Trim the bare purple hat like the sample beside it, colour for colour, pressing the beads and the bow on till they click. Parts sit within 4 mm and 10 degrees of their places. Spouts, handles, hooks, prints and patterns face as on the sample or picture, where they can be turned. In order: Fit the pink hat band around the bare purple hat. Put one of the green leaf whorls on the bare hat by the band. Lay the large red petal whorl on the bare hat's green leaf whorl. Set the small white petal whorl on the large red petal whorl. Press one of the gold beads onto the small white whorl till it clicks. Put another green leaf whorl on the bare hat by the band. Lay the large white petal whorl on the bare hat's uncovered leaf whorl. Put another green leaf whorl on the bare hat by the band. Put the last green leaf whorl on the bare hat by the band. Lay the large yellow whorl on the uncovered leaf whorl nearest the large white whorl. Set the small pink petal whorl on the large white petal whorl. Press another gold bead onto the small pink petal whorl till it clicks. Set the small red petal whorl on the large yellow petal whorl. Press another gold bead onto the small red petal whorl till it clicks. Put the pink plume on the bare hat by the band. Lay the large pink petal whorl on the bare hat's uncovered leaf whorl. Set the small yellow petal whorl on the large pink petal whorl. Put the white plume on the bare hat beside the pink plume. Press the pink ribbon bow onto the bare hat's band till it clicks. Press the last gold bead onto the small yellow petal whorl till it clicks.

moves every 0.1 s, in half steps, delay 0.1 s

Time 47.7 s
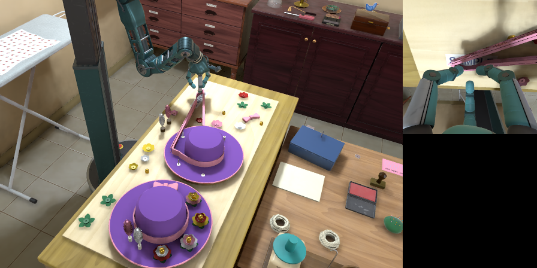C542 R506732584503600501422503438030t500477653i520511652m480512652e446715599

hold
hold
hold
hold
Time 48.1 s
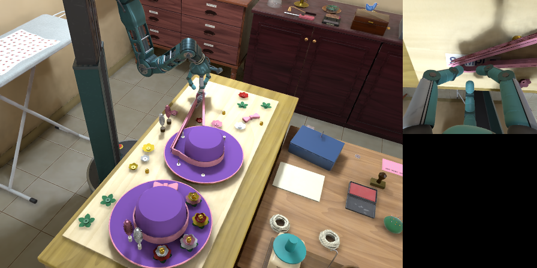C542 R506734584500600500423500436030t500477653i520511652m480512652e446715600

R500522500500502500500
R500542500500504500500
R499548502
R500540500
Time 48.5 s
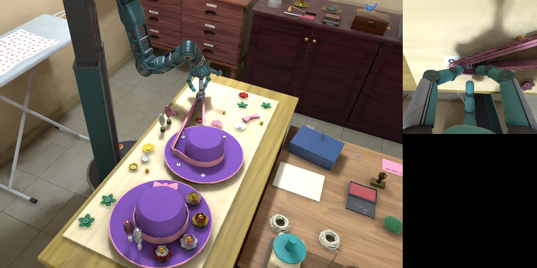C542 R506739584500600500422500437030t500477653i520511652m480512652e444716601

R500524500
hold
hold
hold
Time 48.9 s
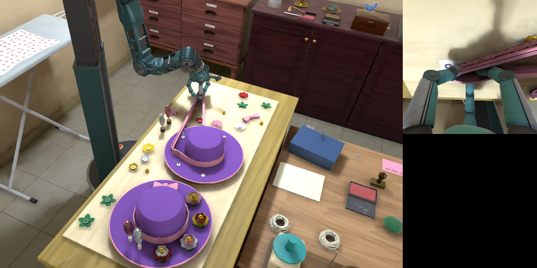C542 R506744584500600500422500438030t500477653i520511652m480512652e442717603

Rt500506499i496498500m504498500
hold
Rt500505500
Rt500504500i496498500m504498500
Rt500504500i496498500m504498500
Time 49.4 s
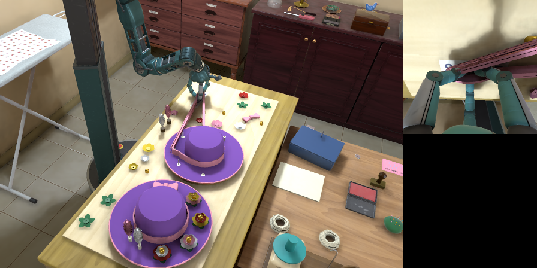C542 R506744584500600500422500438021t500482652i517510652m483510652e442717603

Rt500505500i496498500m504498500
Rt500504500i496498500m504498500
Rt500504500i496498500m504498500
Rt500504500i496498500m504498500
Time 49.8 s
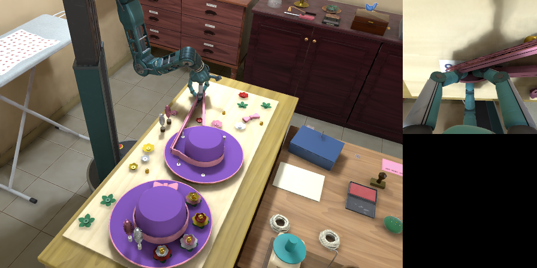C542 R506744584500600500422500438012t500487652i513507652m487507652e442717603

Rt500504500i496498500m504498500
Rt500504500i496498500m504497500
Rt500505500i495497500m505497500
Rt500506500i495497500m506496499
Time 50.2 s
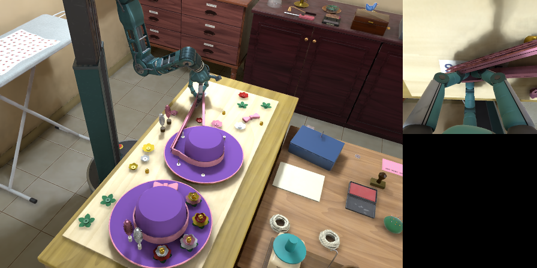C542 R506744584500600500422500438005t500490653i509505653m489506654e442717603

Rt500507499i494496499m503499498
Rt500508499i493496499
Rt500505497i495497497m507496496
Rt500507496i493496495m511493495
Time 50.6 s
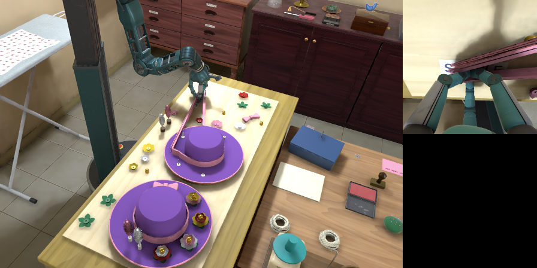C542 R506744584500600500422500438002t500494654i507504654m488507655e442717603

Ri492496495
hold
hold
R499486492500504500500
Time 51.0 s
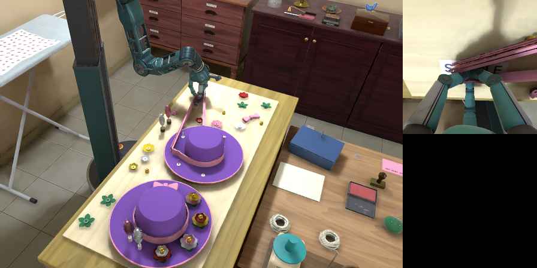C542 R506744584500600500422500438001t500494654i506504654m488507655e442717603

R498472483500508500500
R497472478500510500500
R497480475499512502500
R495486474500512503500
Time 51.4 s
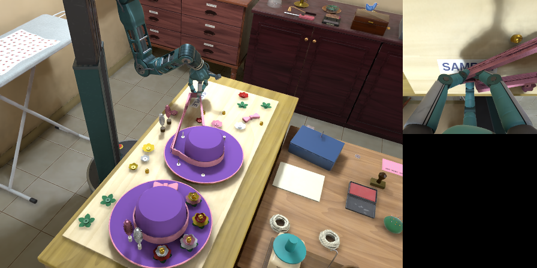C542 R505739581500600500418500442001t500494654i506504654m489507655e443716601

R495490471500512500500
R494492468500514500500
R494492468500516500500
R494492468500514500500
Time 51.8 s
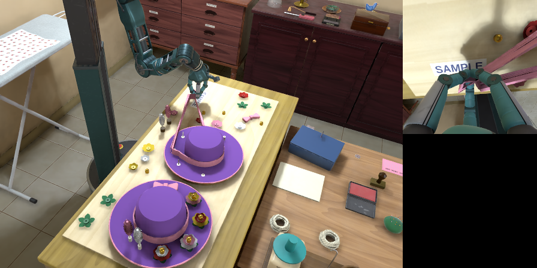C542 R504737574500600500413500451001t500494654i506504654m489507655e445716598

R495492466500514500500
R495492464499514502500
R495494464499514502500
R493494462500514500500
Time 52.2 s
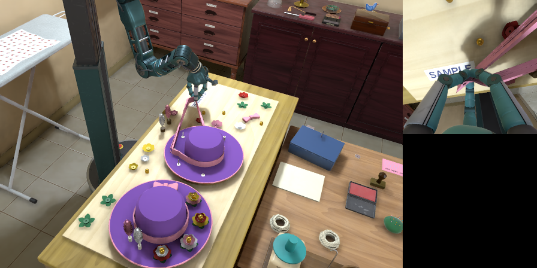C542 R503735567499600500408500460001t500494654i506504654m489507655e446715595

R495492461498516499500
R494490458498516499500
R493490457500514500500
R492490454500514500500
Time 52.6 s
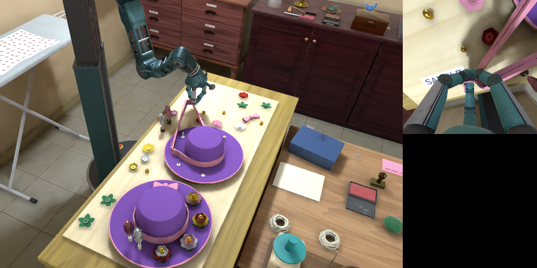C542 R502734558500600500404500471001t500494654i506504654m489507655e446714592

R491490453499514502500
R491490448499514502500
R492488444500512500500
R490488440500510500500
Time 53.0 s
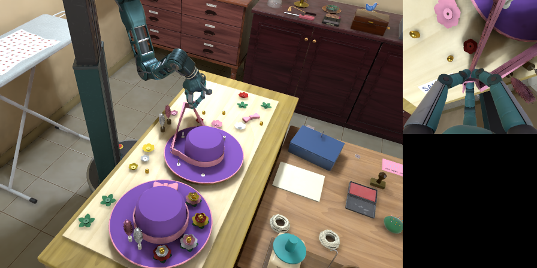C542 R500731547499600500402500481001t500494654i506504654m489507655e448712586

R490488440498510499500
R490488440
R490486440
R490486440
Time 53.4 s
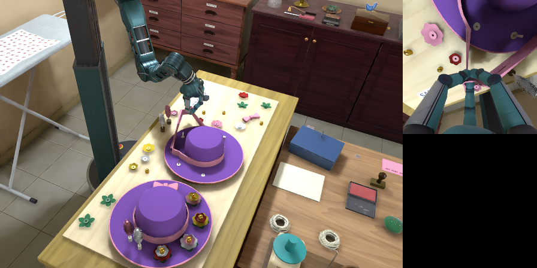C542 R497729534500600500401500487001t500494654i506504654m489507655e449709578

R490488440500498500500
R490488440500494500500
R490488440499490502500
R491490446500488500500
